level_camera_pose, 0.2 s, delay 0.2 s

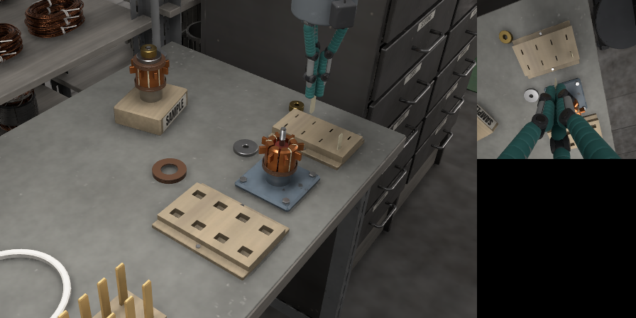R 150 544 879, 1 100 -1, 98 -1 -19, 3. Camera 689, 3 62 78, 100 -4 0
R538636470501600499598499481003

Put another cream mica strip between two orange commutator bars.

R521633456501600500592499460000
